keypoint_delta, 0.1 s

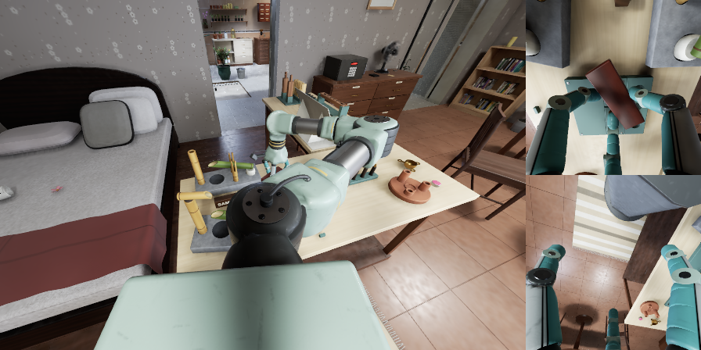R 356 190 -49, 0 100 0, -7 0 100, 142, tips 0 -82 147, 71 41 147, -71 41 147. L 48 504 557, -1 100 1, -72 -2 69, 43, tips 0 33 147, 24 -14 145, -24 -14 145. Base. Head 86 42. Camera 641, 0 67 74, 100 0 0

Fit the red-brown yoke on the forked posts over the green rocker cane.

R500500500501500499501500499 L447474532499499474495499523t500488497i498507498m502507498 B500500500
